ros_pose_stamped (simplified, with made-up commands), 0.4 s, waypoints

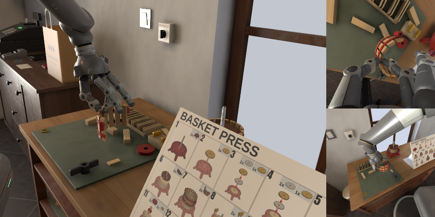R 389 413 950, 20 -17 -96, 74 -62 26, 1, tips 0 -13 175, 30 100 175, 0 11 178, -30 94 176. Base. Camera 345 -508 1316, 25 89 -38, 97 -26 3
pose: {position: {x: 0.3893, y: 0.4132, z: 0.9496}, orientation: {x: 0.897, y: 0.421, z: 0.056, w: 0.120}}
gripper: {position: 0.0014}
thumb: {thumb_x: 0.0000, thumb_y: -0.0133, thumb_z: 0.1754}
index: {index_x: 0.0303, index_y: 0.0999, index_z: 0.1747}
middle: {middle_x: 0.0000, middle_y: 0.0114, middle_z: 0.1777}
ring: {ring_x: -0.0303, ring_y: 0.0945, ring_z: 0.1758}
base: {forward: 0.0000, left: 0.0000, turn_left: 0.000}

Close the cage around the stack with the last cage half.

pose: {position: {x: 0.5005, y: 0.2987, z: 0.9747}, orientation: {x: 0.768, y: 0.625, z: 0.092, w: 0.110}}
gripper: {position: 0.0000}
thumb: {thumb_x: 0.0000, thumb_y: -0.0006, thumb_z: 0.1694}
index: {index_x: 0.0303, index_y: 0.0998, index_z: 0.1748}
middle: {middle_x: 0.0000, middle_y: -0.0093, middle_z: 0.1677}
ring: {ring_x: -0.0303, ring_y: 0.0946, ring_z: 0.1757}
